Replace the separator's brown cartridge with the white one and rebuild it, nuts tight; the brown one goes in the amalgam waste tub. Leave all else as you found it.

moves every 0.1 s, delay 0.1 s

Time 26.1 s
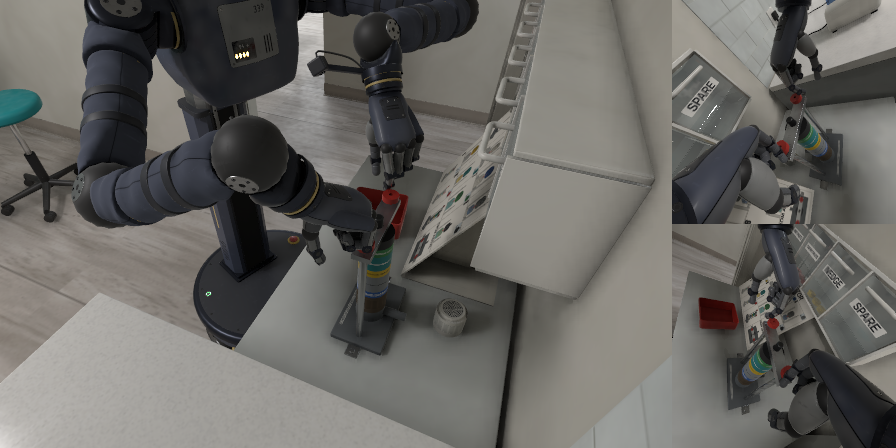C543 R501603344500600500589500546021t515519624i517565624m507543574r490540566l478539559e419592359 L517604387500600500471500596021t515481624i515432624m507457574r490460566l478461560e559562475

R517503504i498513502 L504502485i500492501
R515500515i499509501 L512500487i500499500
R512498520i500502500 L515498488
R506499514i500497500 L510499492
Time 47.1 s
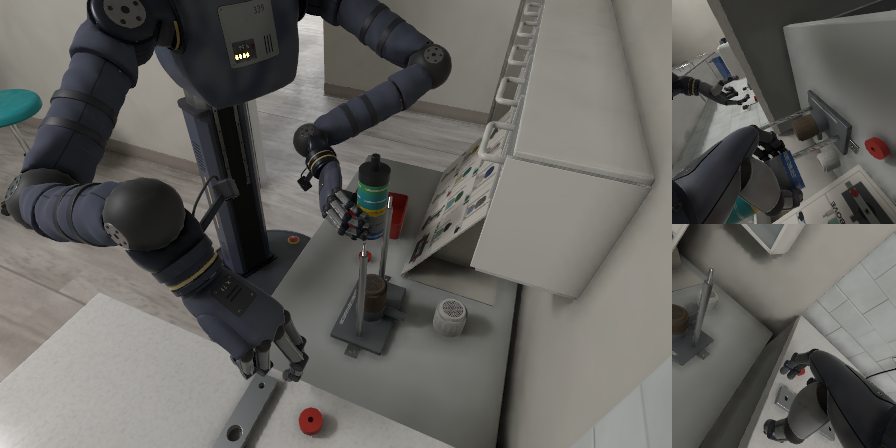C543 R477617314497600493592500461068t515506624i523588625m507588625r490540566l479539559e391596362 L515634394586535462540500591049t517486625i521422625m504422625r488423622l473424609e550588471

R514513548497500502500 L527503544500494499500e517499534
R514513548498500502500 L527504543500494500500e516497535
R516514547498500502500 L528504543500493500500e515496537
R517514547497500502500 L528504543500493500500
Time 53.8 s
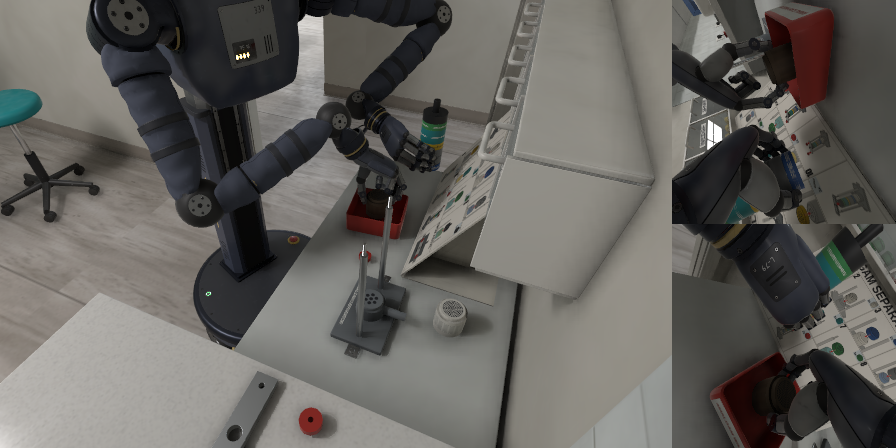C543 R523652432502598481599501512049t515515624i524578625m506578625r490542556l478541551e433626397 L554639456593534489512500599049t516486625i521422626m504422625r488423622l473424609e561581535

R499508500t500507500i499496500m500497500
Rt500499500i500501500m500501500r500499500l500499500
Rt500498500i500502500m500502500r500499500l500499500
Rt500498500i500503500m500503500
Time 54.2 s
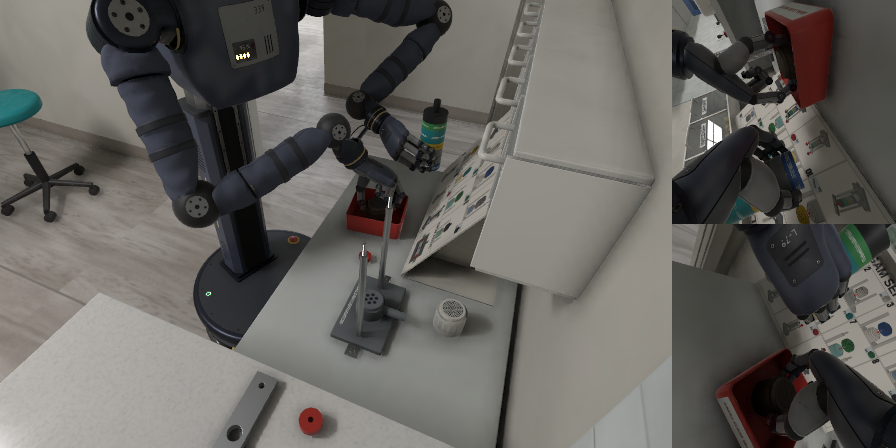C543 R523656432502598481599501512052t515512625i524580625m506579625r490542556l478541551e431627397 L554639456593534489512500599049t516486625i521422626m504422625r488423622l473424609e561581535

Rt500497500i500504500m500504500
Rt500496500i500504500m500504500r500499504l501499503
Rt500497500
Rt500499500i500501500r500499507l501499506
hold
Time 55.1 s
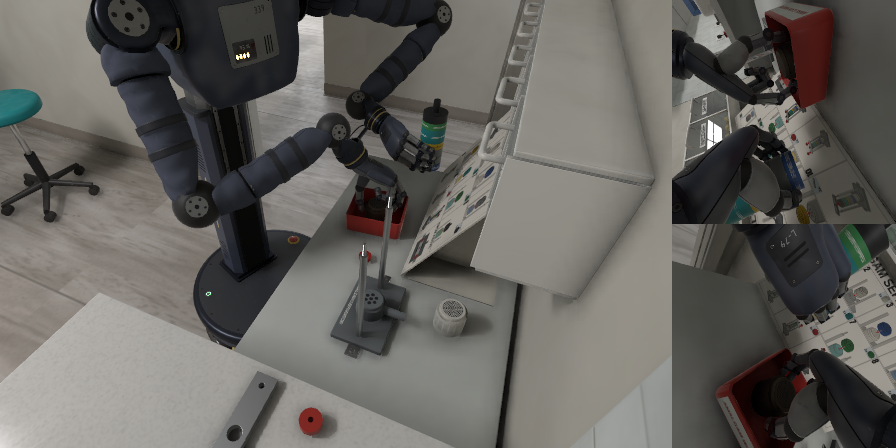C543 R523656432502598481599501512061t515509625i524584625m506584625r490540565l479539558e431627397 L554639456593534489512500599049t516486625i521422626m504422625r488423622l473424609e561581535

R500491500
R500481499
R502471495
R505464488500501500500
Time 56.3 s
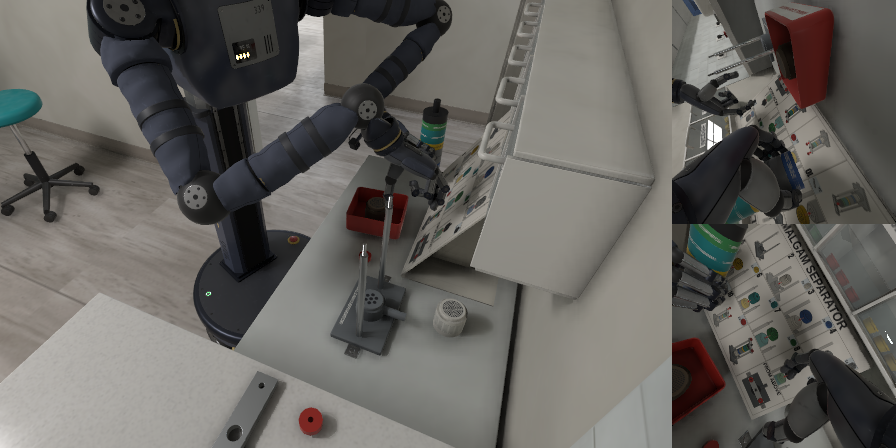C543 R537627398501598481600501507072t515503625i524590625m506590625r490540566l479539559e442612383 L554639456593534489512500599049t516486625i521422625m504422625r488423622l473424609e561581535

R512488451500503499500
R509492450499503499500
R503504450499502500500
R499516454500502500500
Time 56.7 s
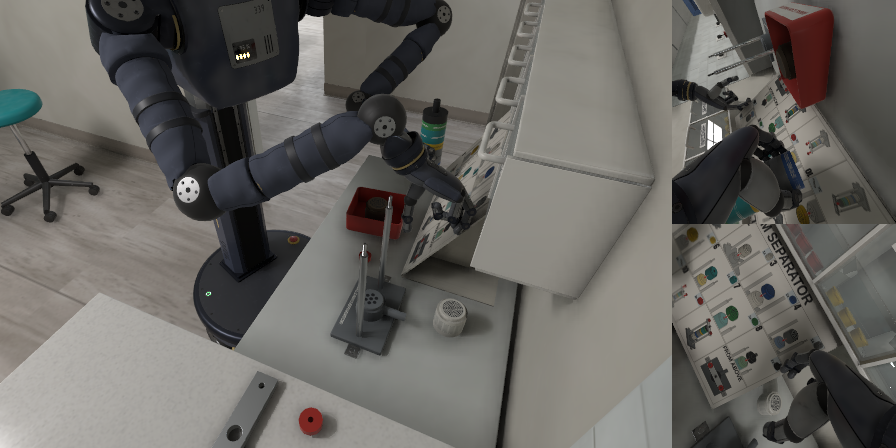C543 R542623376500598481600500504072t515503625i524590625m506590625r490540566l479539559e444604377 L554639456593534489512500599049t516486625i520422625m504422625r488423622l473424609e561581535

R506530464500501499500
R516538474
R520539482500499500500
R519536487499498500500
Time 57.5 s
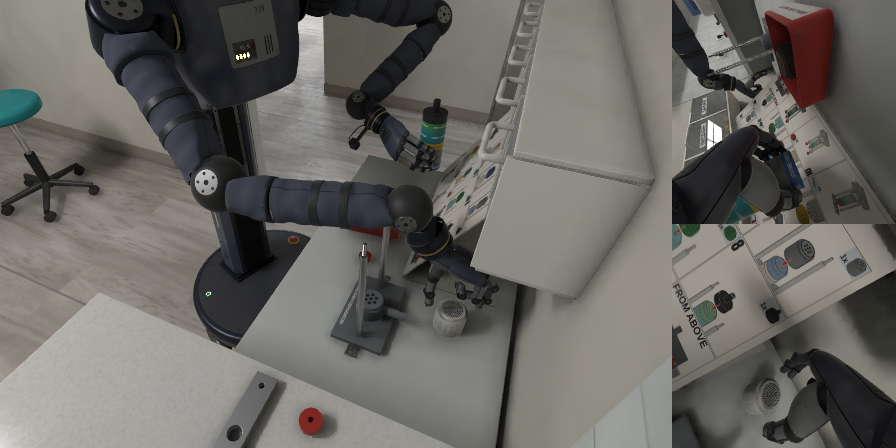C543 R552648357500598481600501505072t515503625i524590625m506590625r490540566l479539559e451603381 L554639456593534489512500599049t516486625i520422625m504422625r488423622l473424609e561581535

R500500501
R499500501500499500500 Lt498469493i501516498l500502500
hold
hold
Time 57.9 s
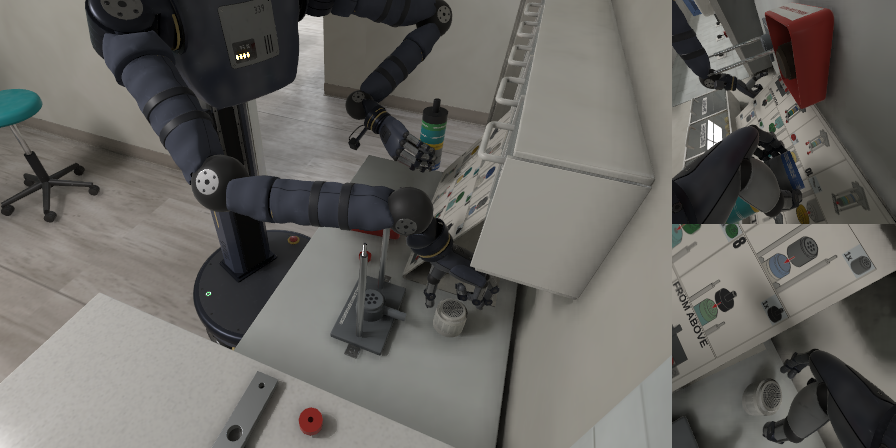C543 R552648357501598481600500505072t515503625i524590625m506590625r490540566l479539559e451603381 L554639456593534489512500599049t516486625i521422626m504422625r488423622l473424609e561581535

R500509500
R500519501
R500523501
R500521500
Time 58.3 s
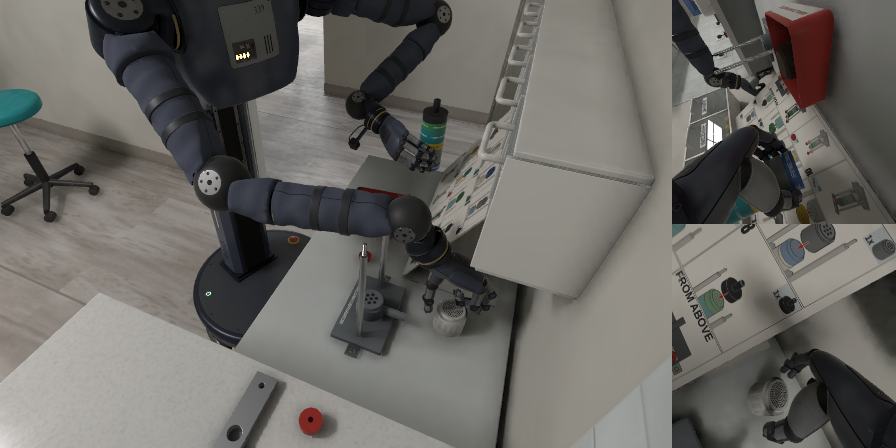C543 R552654357501598481600501505072t515503625i524590625m506590625r490540566l479539559e451604382 L554639456593534489512500599049t516486625i521422626m504422625r488423622l473424609e561581535

R500512500
hold
hold
R499500500t500503500i500496500m500496500
Rt500504500i500495500m500495500
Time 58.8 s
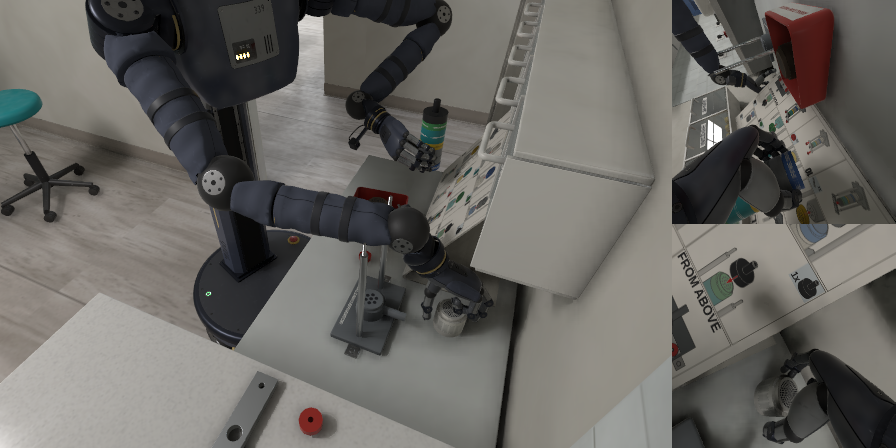C543 R553658357501598481600500505072t515503625i524590625m506590625r490540566l479539559e452605384 L554639456593534489512500599049t516486625i521422626m504422625r488423622l473424609e561581535

Rt500504500i500495500m500495500
Rt500504500i500495500m500495500
Rt500504500i500495500m500495500
Rt500504500i500495500m500495500
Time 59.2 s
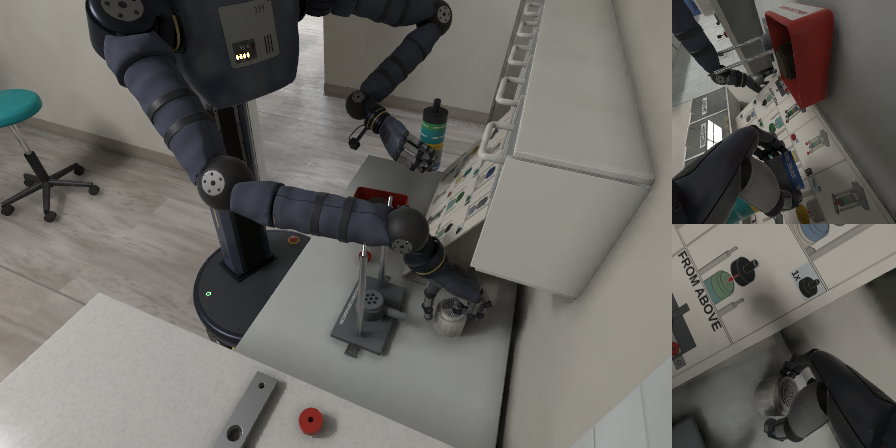C543 R552658357501598481600500505061t515508625i524584625m506584625r490540566l479539559e452605384 L554639456593534489512500599049t516486625i521422626m504422625r488423622l473424609e561581535

Rt500504500i500495500m500495500
Rt500504500i500495500m500495500
Rt500504500i500495500m500495500
Rt500500499i500499500m500499500
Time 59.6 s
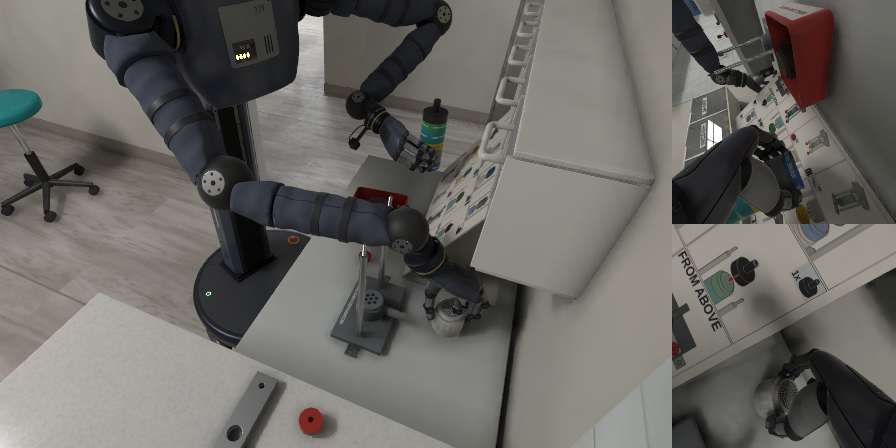C543 R552658357501598481600500505052t515511625i524578625m506578626r490540566l479539559e452605384 L554639456593534489512500599049t516486625i521422626m504422625r488423622l473424609e561581535

Rt501510499i499496500m500496499r500500499l500500499
Rt501521497i499492498m500492497r500500497l500500497
R500498500t502528496i499488498m500488497l501500497
R500489500t501526496i499488498m500488497r500500497
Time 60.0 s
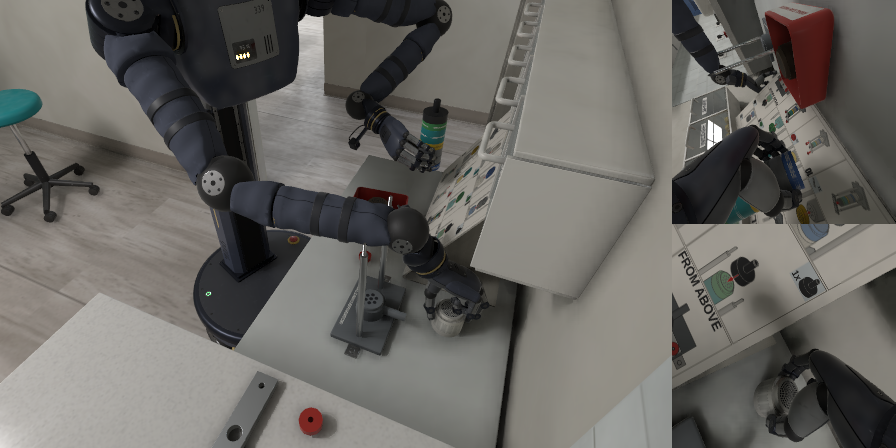C543 R552658357501598481600500505049t515513624i524577625m506577625r490540564l479539558e452605384 L554639456593534489512500599049t516486625i521422626m504422625r488423622l473424609e561581535

R499478500500501500500t502527495i499486498m500486497r500500497l501501498
R495467501500503500500i498485498l500500498
R488460501500506500500m500486496r500500497l500500498
R476460501500511500500r500500497l500500498
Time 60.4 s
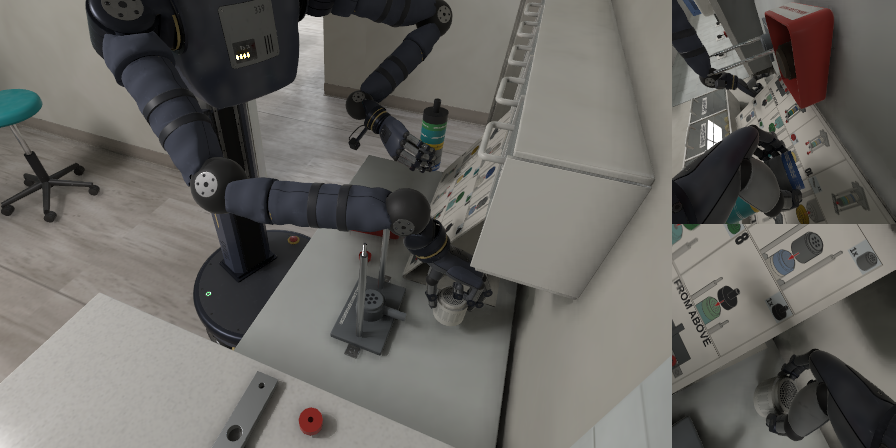C543 R551647358500598481600500502049t515514624i524577625m506577625r491540561l479540555e450604381 L554639456593534489512500599049t516486625i521422626m504422625r488423622l473424609e561581535

R463467501500515500500e468507484
R453485502500516500500r499501498l500501498
R449503503500516501500
R452514507501515501500
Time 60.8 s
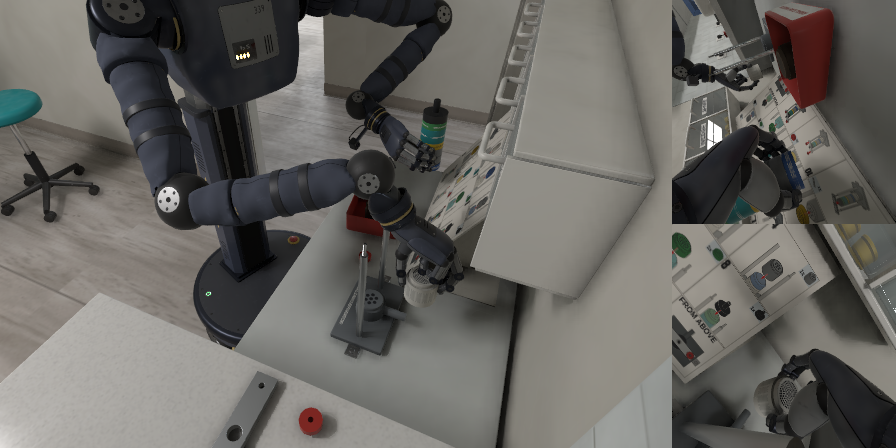C543 R534637358497598481598499480049t515513625i524577626m506577625r490540558l479540553e436608375 L554639456593534489512500599049t516486625i521422626m504422625r488423622l473424609e561581535

R459517511501513501500t501527494r500501498l500501499
R469516513500510501500 Li499516497l501503500
R479512512500507501500
R489506507500504501500
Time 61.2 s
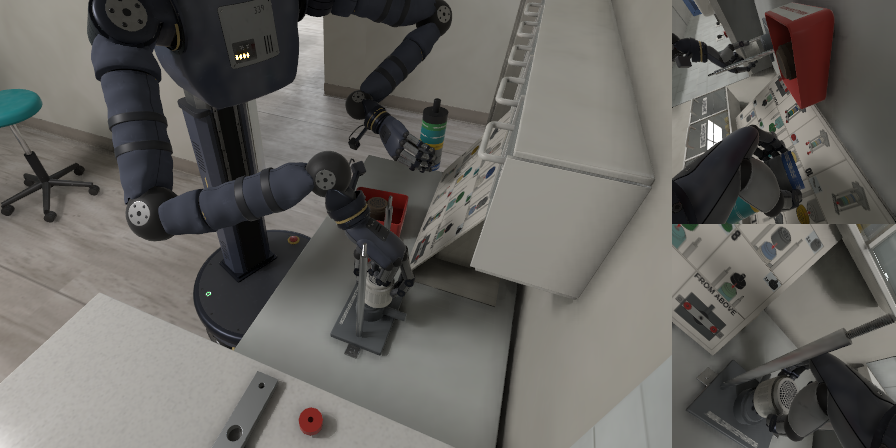C543 R517643363493598482593500463049t515513624i524577626m506577625r490541556l478541551e421616377 L554639456593534489512500599049t516486625i521422626m504422625r488423622l473424609e561581535

Ri499486497r500502499
R500501500
hold
Rt502525496i498488498m500488497
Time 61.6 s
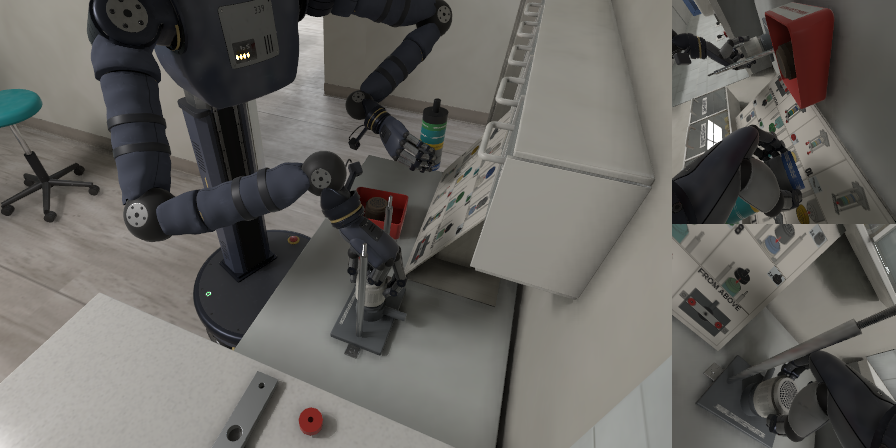C543 R516644363492598482592500461048t515513624i524577625m506577625r490543556l478541551e419617378 L554639456593534489512500599049t516486625i521422626m504422625r488423622l473424609e561581535

R500502500t502523496i498489498m499489497
R501505499t502521497i498490499m499490498
R501507499t502519498i499491499m500491498
R500507500t501518498
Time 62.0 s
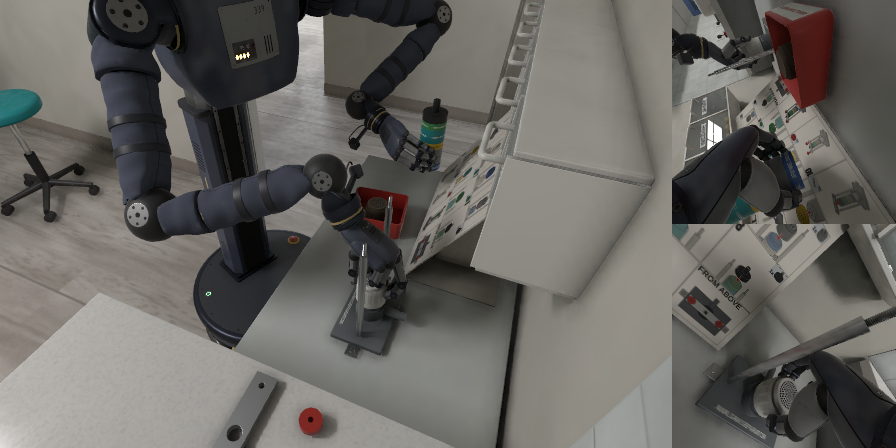C543 R516646363492598482592500461049t515513624i524577626m506577625r490543556l478541551e419618378 L554639456593534489512500599049t516486625i521422626m504422625r488423622l473424609e561581535

R500507500
R500506500t501517498m500492498
Ri499492499
hold
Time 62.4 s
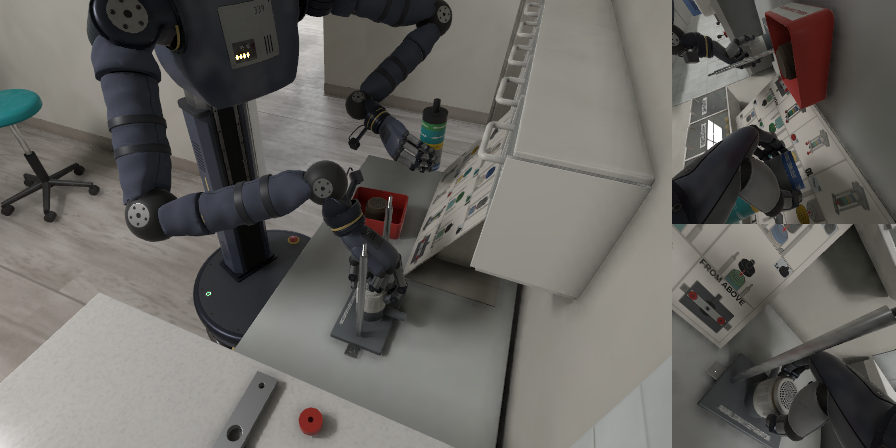C543 R516648363492598482592500461049t515513625i524577626m506577625r490543556l478541551e419618379 L553639456593534489512500599049t516486625i521422626m504422625r488423622l473424609e561581535

Rt501516498
hold
Rt500512499i499494499m500494499 L499499499
Rt500504500i500498500m500498500 L496499494500501500500
Rt500499500i500501500m500501500 L492500488500502500500
Rt500498500i500502500m500502500 L487500482500503500500
Rt500497500i500504500m500503500 L482499476500504500500
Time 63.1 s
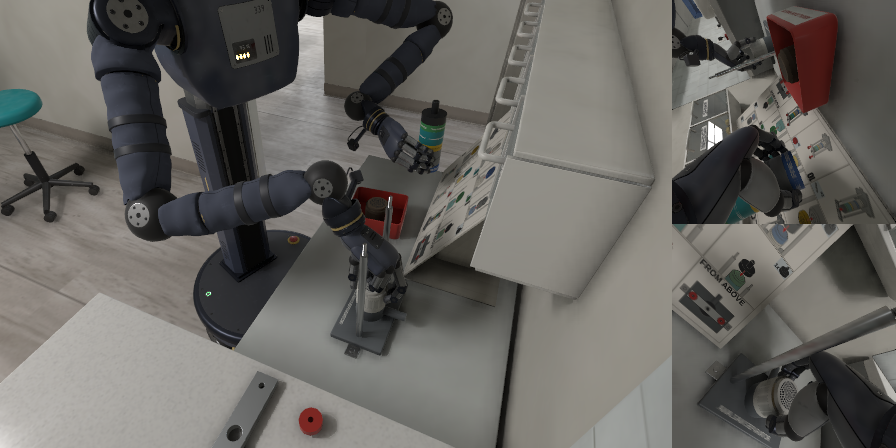C543 R516648363492598482592500461051t515511625i524578626m506577626r490543556l478541551e419618379 L552639454593534487513500599049t516486625i521422626m504422625r488423622l473424609e562583532

Rt500496500i500504500m500504500 L478499469500505500500
Rt500495500i500507500m500507500r500498504l500499502 L475499463500506500500
Rt500499500l500498505 L473500460500506500500e496515457
R500499500i499503500r500498507l500499504 L471499459500506500500e494513455
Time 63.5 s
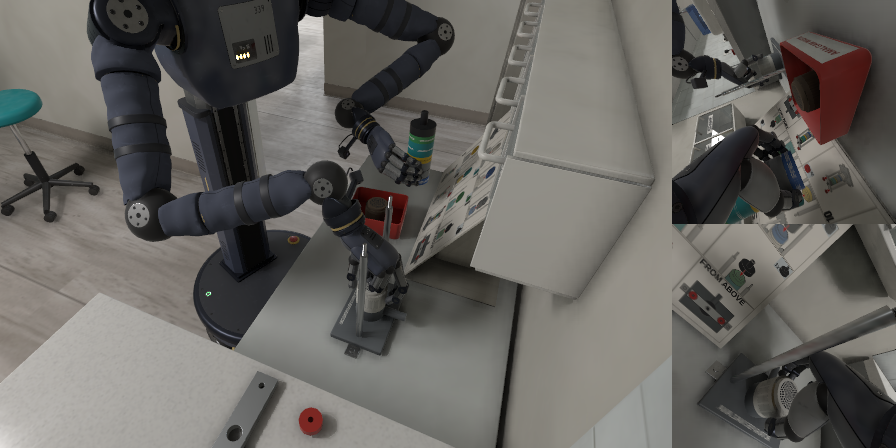C543 R516648363492598482592500461060t515507625i524583626m506582626r490543556l478541552e419618379 L543639440592534480521500598049t516486625i521422626m504422625r488423622l473424609e561590519

R500491500r500500504 L471498459500507500500e492511458
R499481500r500500503l501500502 L471499459500507501500e490510460
R495472502r500500502l500500502 L472499459500507500500t497469493l501502500e487509461
R489466504 L472499459500507500500e486507462
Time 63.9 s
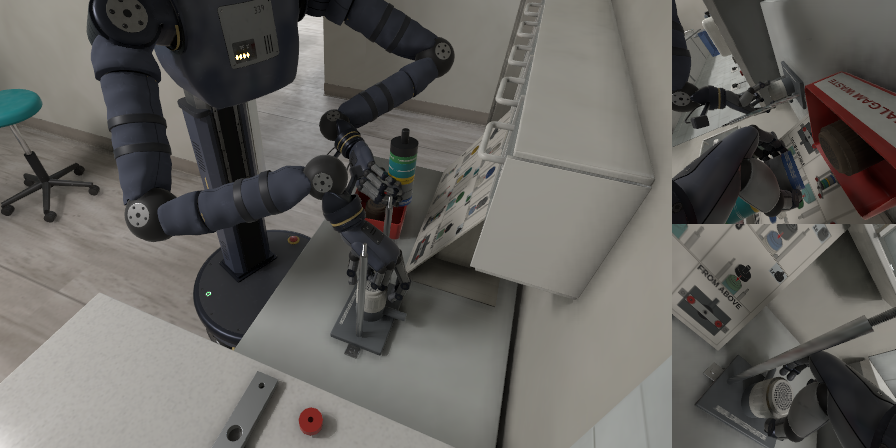C543 R516644363492598482592500461063t515508625i523586626m506586626r490541562l478540556e420617378 L530639421590534472530500595049t516486625i521422626m504422625r488423622l473424609e558595499

R475468504498500501500r500500502l500500502 L471499459500507500500e484505463
R461475502r500500502 L471499459500507500500e483504465
R456482489 L471499459500507500500e482503467
R459485475501500500500t500503500i500497500m500496500r500499501l501499501 L471499459500507501500e481502468
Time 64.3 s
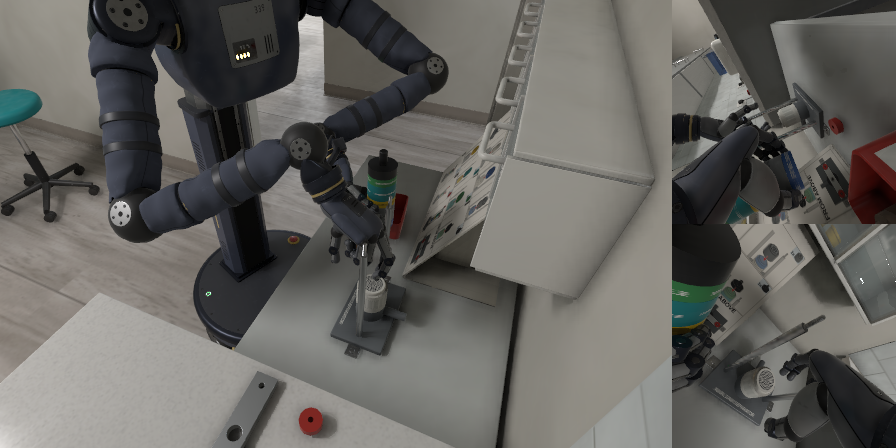C543 R506631364492598480592500461063t515508625i523586626m506586626r490541565l478540558e413614374 L518639402587534463539499592049t515486625i521422626m504422625r488423622l473424609e551598482

R466487464503500499500t500510500i500490500m500490500 L472500460500507501500e481501470
R473488458503500499500t500504500i500499500m500498500 L474500463499506500500e481500473
R478489452504501499500t500509499i500496500m499496499r500500498l500500498 L479499468499505500500e482499477
R481489451504501499500t501515498i500493499m500493498r500500497 L482499473500505501500e486498482
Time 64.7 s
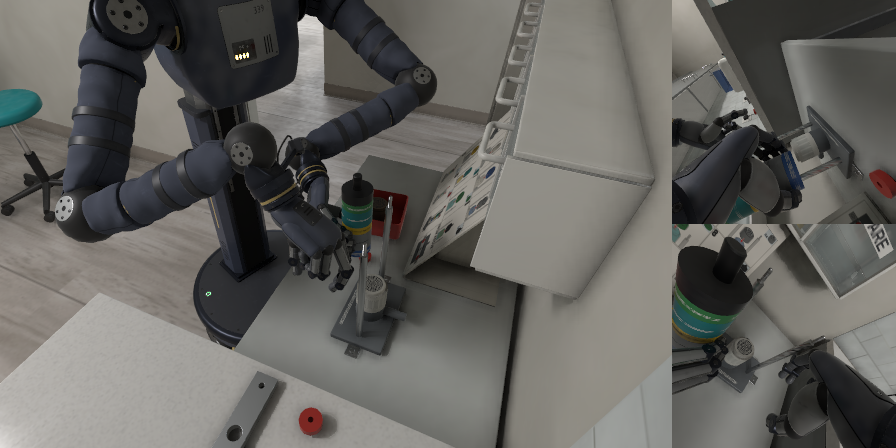C543 R490625350493598483592500461050t515514625i523579626m506579626r490540566l479539559e397609369 L506639383583534455548500588049t515486625i521422626m504422625r488423622l473424609e542599468

R482488452504500499500t500501500i500497500m500496500r500500501l500500501 L486499481500504501500
R483488452504500498500t500499500i500499500m500499500r500500502l500500502 L491499487500503500500
R483490451504500498500i501500500m500501501 L495500493
R484490451504500498500i500499500
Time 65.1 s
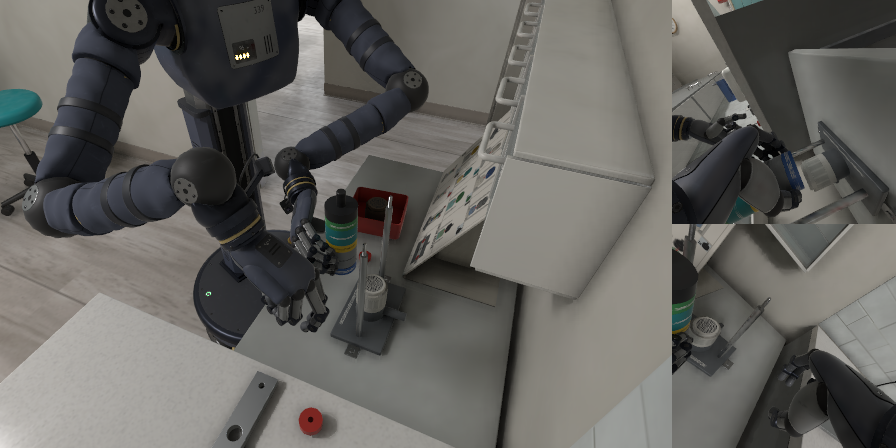C543 R483620328495599489592501461042t515519624i523577626m506576625r490540566l479539559e392601364 L499639374580534450553500585049t515486625i521422626m504422625r488423622l473424609e537598462

R484491451504500498500 L500499501
R484492452503500498500
R485493456503501498500 Lt499469493l500502500
R487494462503501498500
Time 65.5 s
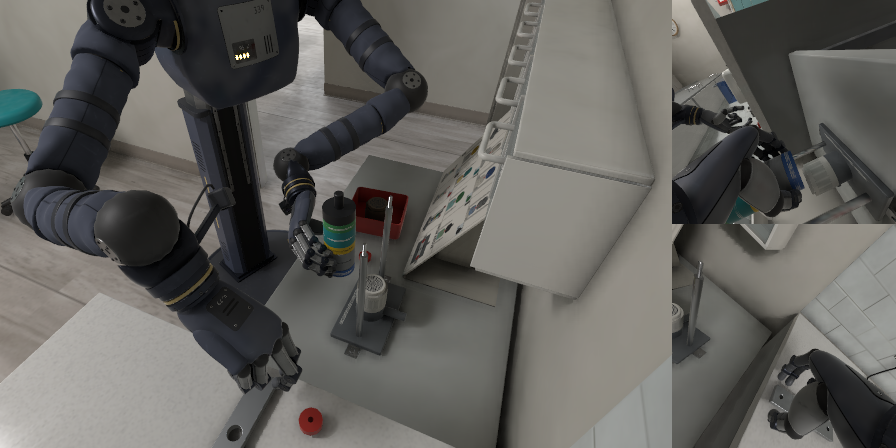C543 R476616306498600496592500461043t515518624i524576626m506576625r490540566l479539560e395595360 L499639373580534450553500585049t515486625i521422626m504422625r488423622l473424609e537598462

R490495470502500499500
R493496479
R497498489500500500500
hold
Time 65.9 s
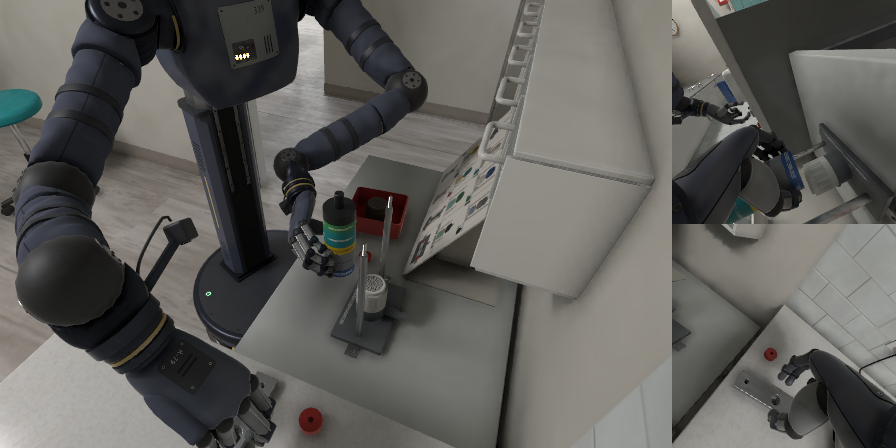C543 R471614292500600500592500461043t515518624i523576626m506576625r490540566l479539560e401589357 L499639373580534450553500585049t515486625i521422626m504422625r488423622l473424609e537598462

hold
hold
R499507500 L506500496
R499515500500499500500 L513500492
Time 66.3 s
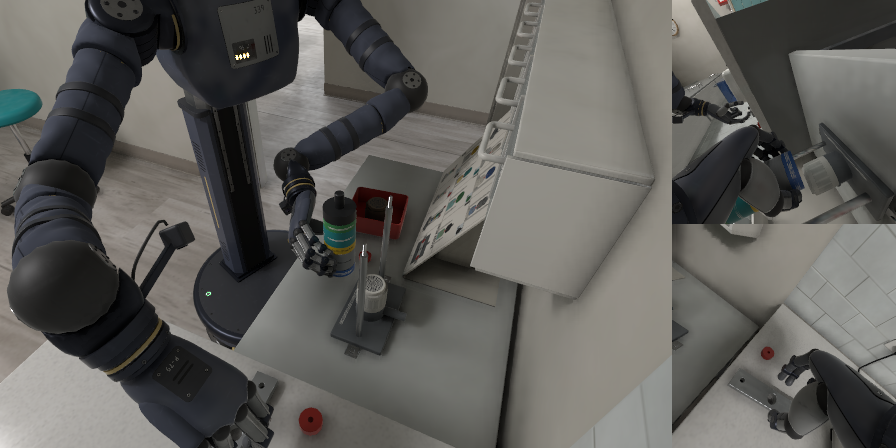C543 R471614291500600500592500461043t515518624i523576626m506576625r490540566l479539560e401589357 L499639373580534450553500585049t515486625i521422626m504422625r488423622l473424609e537598462

R500518500500498500500 L518499489
R500516500t500503500i500495500m500495500 L520499487e506492500
R499510500t500504500 L520499486e506491499
Rt500504500i500494500m500495500 L519499487e505493500
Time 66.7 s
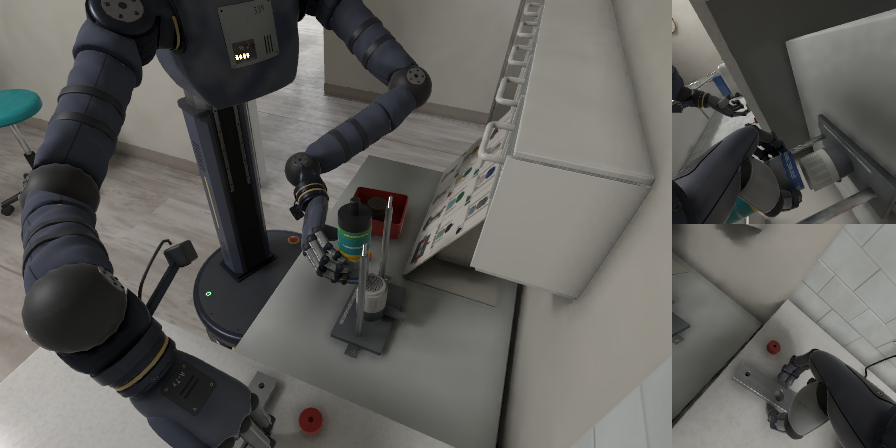C543 R471621291500600500593500463041t515519624i523575626m506575625r490540566l479539560e401592358 L507639368580534450553500585049t515486625i521422626m504422625r488423622l473424609e539596462

Rt500504501i500494500m500495500 L515499491e504496501
Ri500493500m500495500 L510500494e502498501
Rt500504500i500493500m500495500 L505503496
Rt500506500i500493500m500499500 L502506498
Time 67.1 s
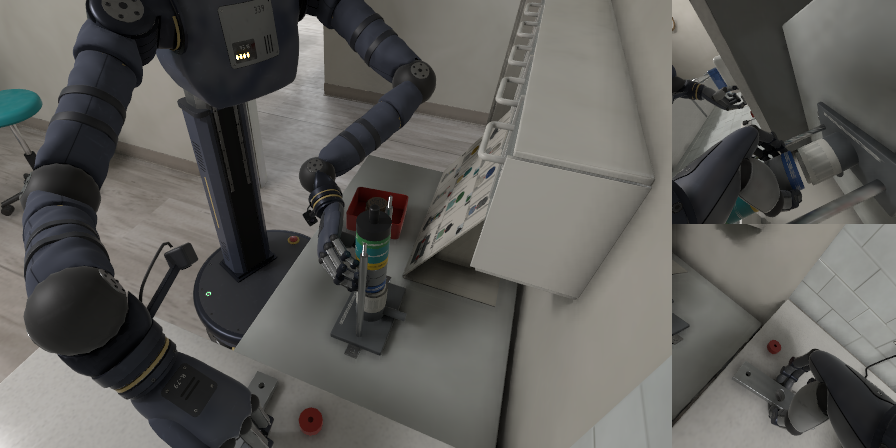C543 R471621291500600500593500463031t515523625i524570626m506568626r490540566l479539560e401592358 L513639364580534450553500585049t515486625i521422626m504422625r488423622l473424609e541594463

Rt500501500i500493500 L500507500
Rt500502499i500496499m500498499 L500507500
Rt500507498i499495498m500495499r500500499l500500499
Rt501514497i499493498m500493498r500500497l501500497
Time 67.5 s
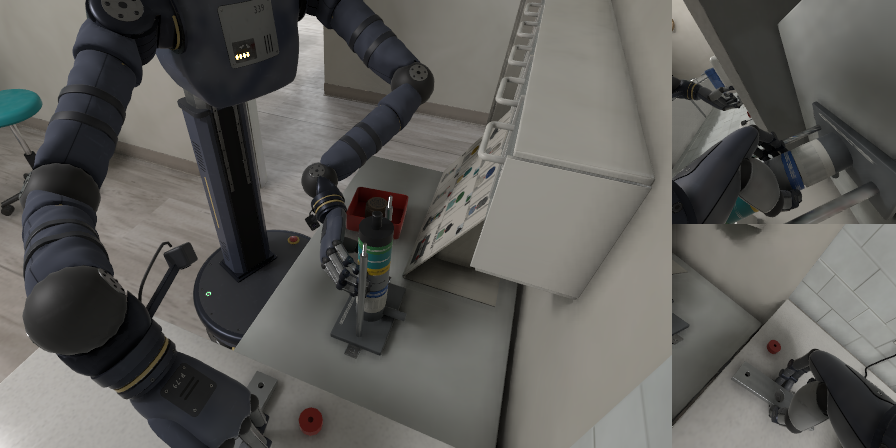C543 R471621291501600500593499463028t515523625i524566627m506567626r490540566l479539560e401592358 L514642364580534450553500585049t515486625i521422626m504422625r488423622l473424609e540596463

Rt501517496i499491498m500493498
Rr500500497 L500501500
Ri499491497m499493497r500500497l501500497 Lt500469493i499516497m501508498l500503500
hold
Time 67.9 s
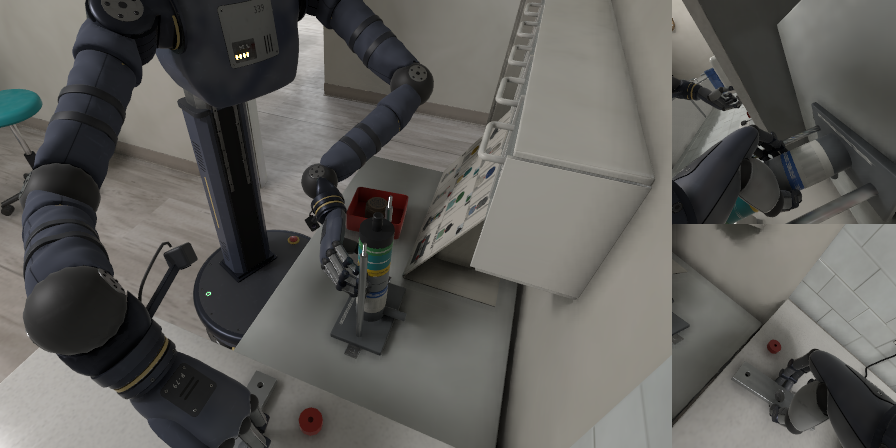C543 R471621291500600500593499463025t515525624i524565626m507566625r490540563l479539557e401592358 L514642364580534450553500585049t515487625i521422626m504422625r488423622l473424609e540596463

R500501501r500500497 Lt500476496i499512498m501506499r500503500l500502500
R500494501r500500497l500500498 Lt500492499i500504499m500502499r500501500l500501500
R501485502 Lt500501500i501499500m500499500r500499500l500499500
R505475509 Lt500502500i501498500m500498500r500498500l500498500
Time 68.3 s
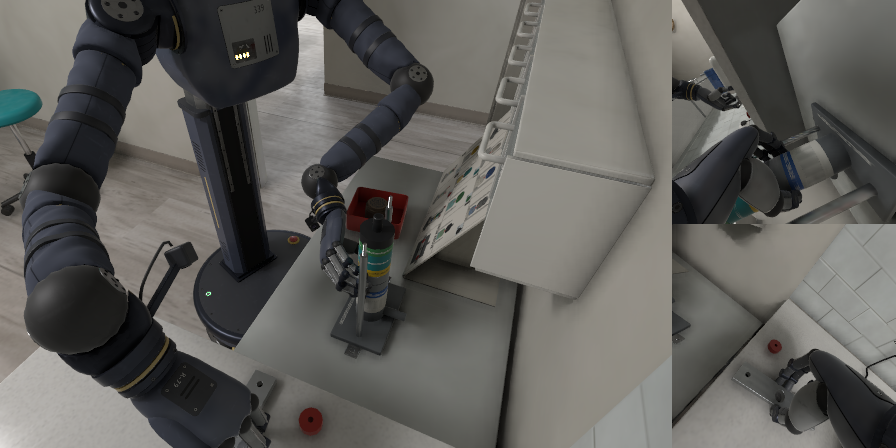C543 R471621291500600500593500463025t515525624i524565626m506565625r491540560l479539554e401591358 L514643364580534450553500585050t515487625i520422625m505422625r487422622l472424609e540596463

R511471519t502516496r499501498l500501498 Lt500502500i501496500m500496500r500496500l500496500
R518475529 Lt500503500i500496500m500495500r500495500l500495500
R523481537 Lt500505500i500494500m500494500r500493500l501492500
R526485541 Lt500503500i500496500r500495500l501495500
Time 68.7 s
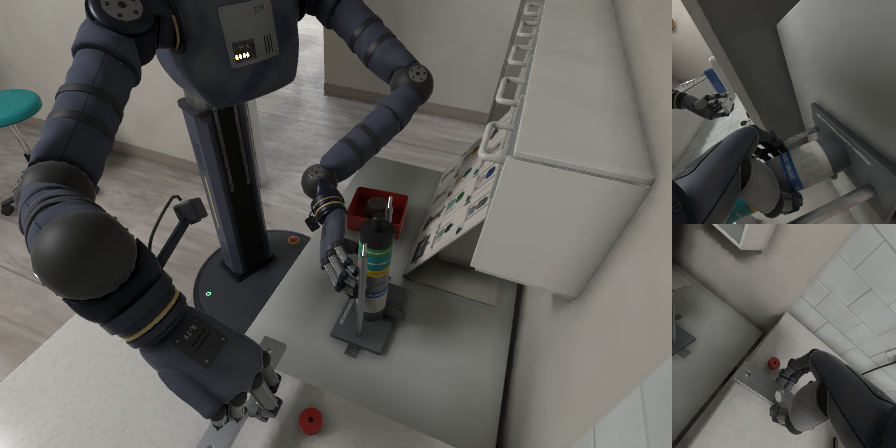C543 R476610299500600500593500463025t515525625i524565626m506565625r490540557l479540552e400590357 L514643364580534450553500585057t515490625i521418625m505418625r487419622l472420609e540596463

R526486542r500501499l500501499 L499500501t500501500m499498500
R526488542 L492500506t500499500l500498500
R526489542 L483499511e496503498
R526490542r500502499l500501500 L473499517l499498500e493506498
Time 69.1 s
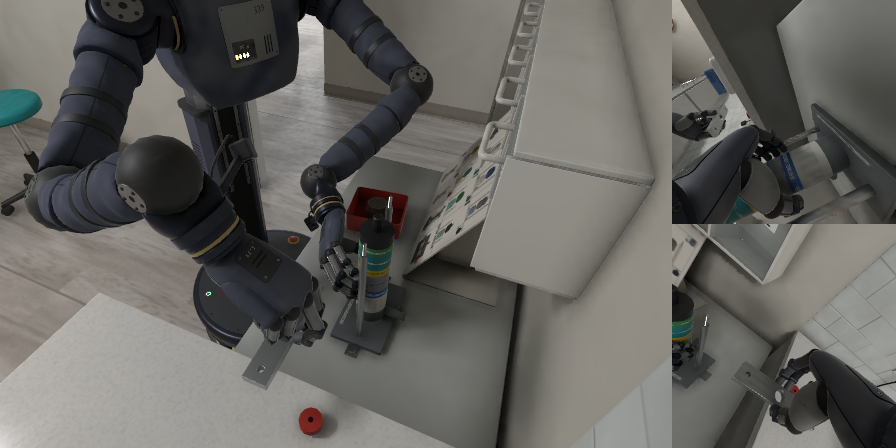C543 R487604317500600500593500462025t515525625i524565626m506565625r490541556l478541551e403593359 L513643365580534450553500585063t515493625i521415625m504415625r487414622l473414609e539596463

R526490542500501500500 L468500522500499501500e491510499
R527491543 L470502526501496506500e490514502
R528492543 L477503526501493511500e492515505
R528495542501500500500 L488503522502491514500
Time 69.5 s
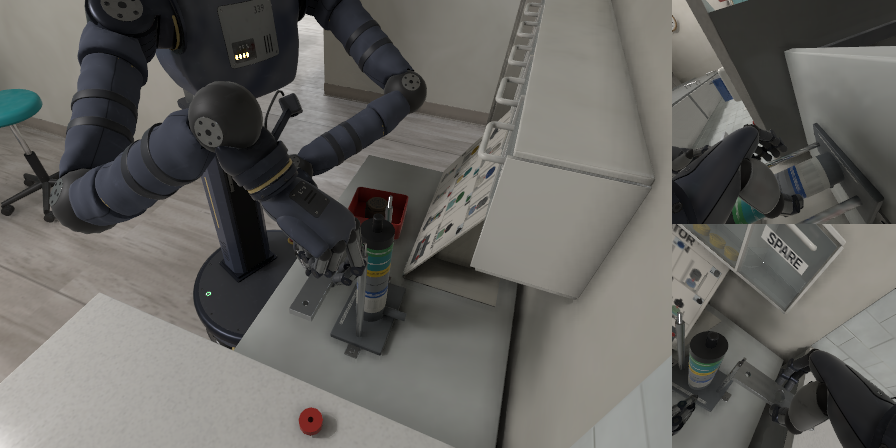C543 R498600336500600499592500461025t515525625i524565626m506565625r490543556l478542551e411595360 L500643374579538452551502586063t515492625i521415625m504415625r487414622l472412609e536600463

R527497541 L498504516503491515500t500496500i500504500m500504500r500504500l500505500
R525498538 L505504512502491516500t500489500i500511500m500511500r500511500l500511500
R522500533 L507504511502490516500t500494500i500507500m500507500r500507500l500505500
R517501526 L509504510503490515500t501493500m500502500r500506500l500504500
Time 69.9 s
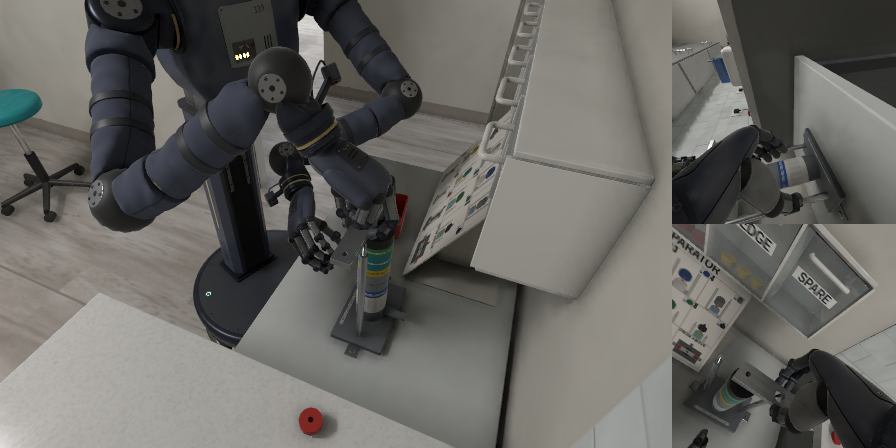C543 R510598355500600500592500461025t515525625i524565626m506565625r490543556l478542551e422596362 L497646382574557464538510592055t515489625i521419626m504419625r487418622l473418609e536606468

R512502518 L509504509503491515500t500499500i500503500m500503500r500503500l500502500
R506501509 L510504509502491516500t500497500l500503500
L511504509502490516500t500494499i500505500m500503500
L512504508502490516500t501482496i500510498m500505499e507502513
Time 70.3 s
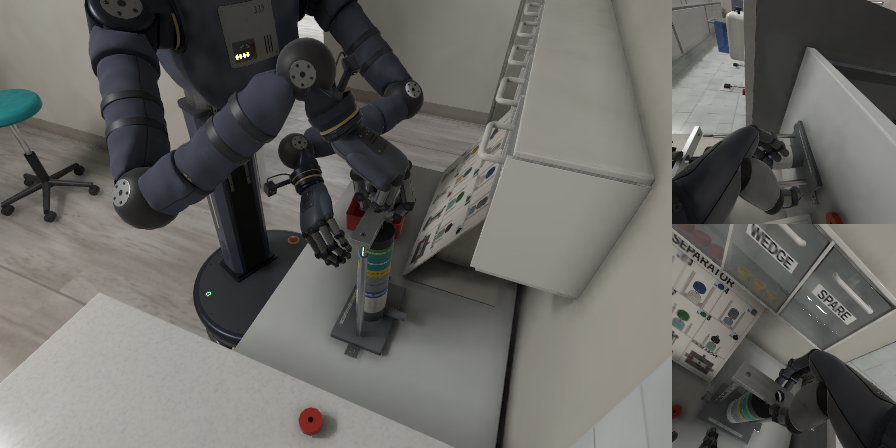C543 R515599363500600500592500461025t515525625i524565626m506565625r490543556l478542551e428597364 L501648387562575477521513597044t515483625i521425625m504424625r487424622l473422609e538609474

L511505508502491516500t500495500i500503500m500502500
L512504508502491515500t500504501i500497500m501500500
L512504509503490515500m500498501
L512505509503490516500
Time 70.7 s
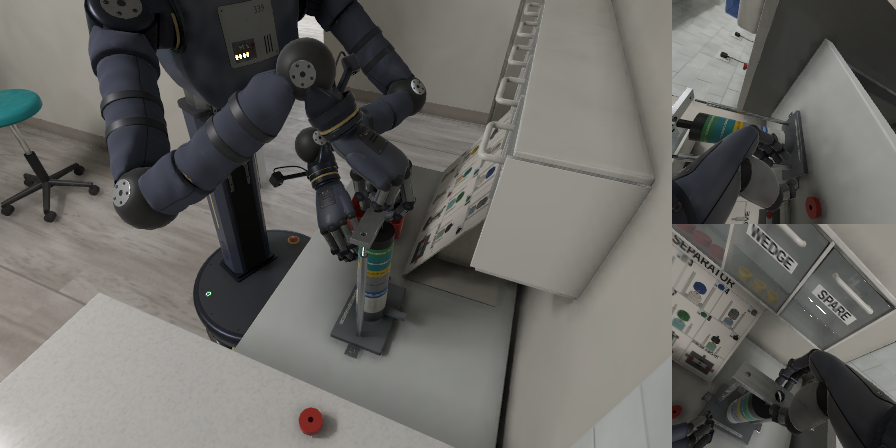C543 R515599363500600500592500461025t515525625i524565626m506565625r490543556l478542551e428597365 L505651391545589487503513599032t515475624i521429625m504427625r487425622l473423609e541610480

L513505508502491516500m500499500
L513505508502491516500
L512505508502491516500
L512505508502491514500
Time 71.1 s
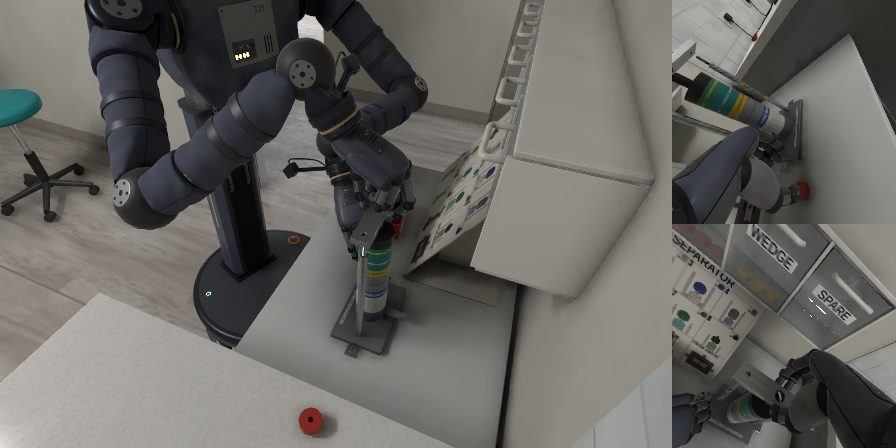C543 R515599363500600500592500461025t515525625i524565626m506565625r490543556l478542551e428597365 L510653395522597495485508599040t515481625i521426625m504426625r487425622l473423609e543611488

L511504508502492512500
L508503506502494510500e506498509
L506503504501496507500
R500499500500501500500 L503501501500498503500
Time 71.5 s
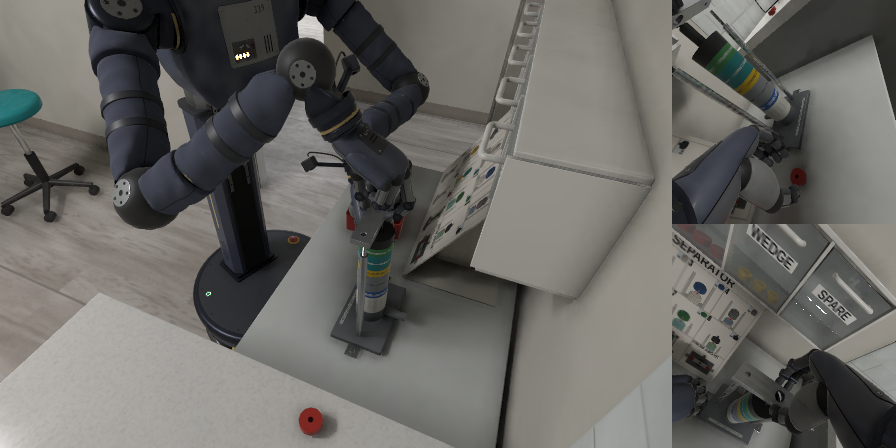C543 R515599363500600500592500461025t515525625i524565626m506565625r490543556l478542551e428597364 L514655399503600500473501596040t515481625i521426625m504425625r487425622l473423609e545611493

L501500500500499501500
hold
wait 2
Lt500503500i500495501m500504498r500501499
Lt500513501i498485502m500517488r501514494l501506499
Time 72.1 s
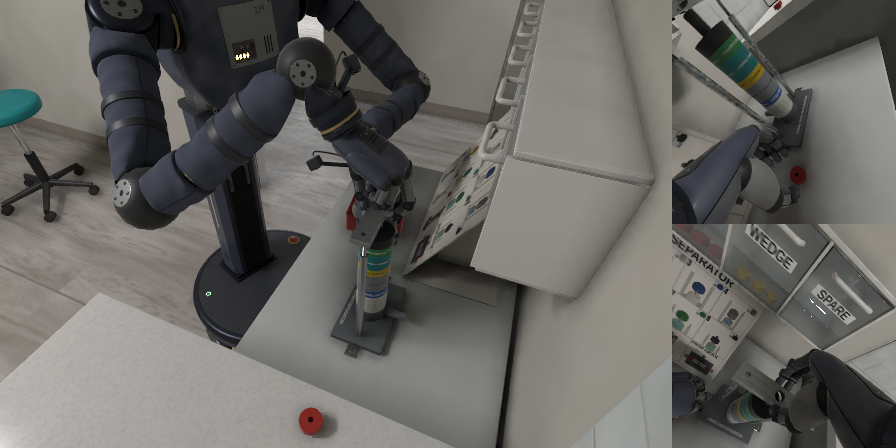C543 R515599363500600500592500461025t515525625i524565626m506565625r490543556l478542551e428597364 L514656399500600500471500596040t515481625i521425625m504425625r487425622l473423609e545611494

Lt500522501i496477501m501530468r502530476l504525491
Lt500525499i495478498m502525458r502533457l507538470
Lt500520497i496484496m502513464r504519454l505530457
Lm501502484r501505469l504512462
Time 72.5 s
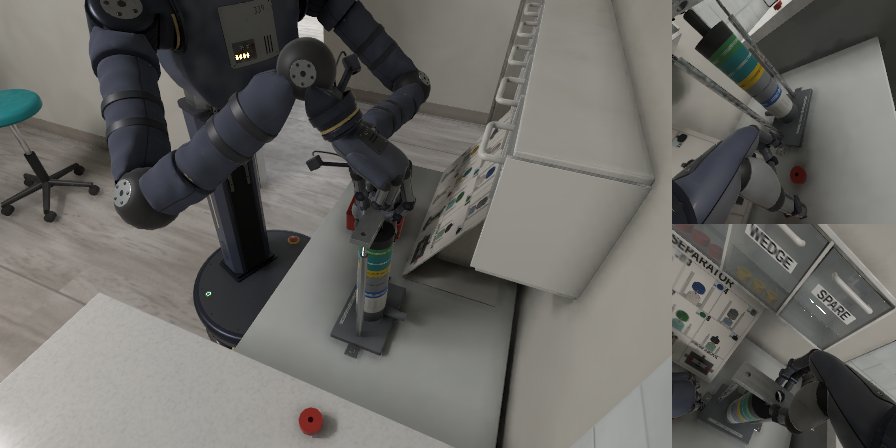C543 R515599363500600500592500461025t515525625i524565626m506565625r490543556l478542551e428597364 L514656399500600500471500596061t515505625i517401626m506456588r491459588l477456590e545611494

Lm500501494r500500487l501501482
Lm500500496r500500495
R500500501 Lt500496501i500503500r500500498l501500497
R501502501500499500500 Lt500489501i500511500
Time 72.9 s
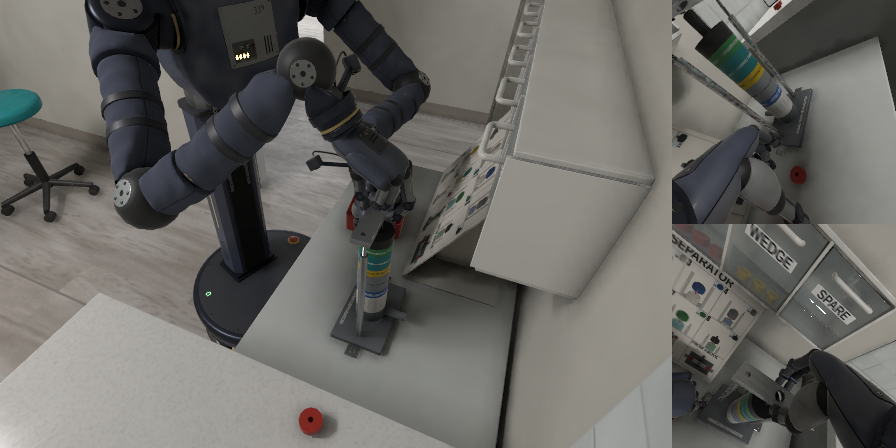C543 R515599363500600500592500461025t515525625i524565626m506565625r490543556l478542551e428597364 L514656399500600500471500596069t515512623i515399625m506457575r490460567l479462563e545611494

R503504501 Lt500487501
R502504500500499500500 Lt500487500l500500499
R501504500 Lt500488500i500507499
R500503500 Lt500487500i500512500
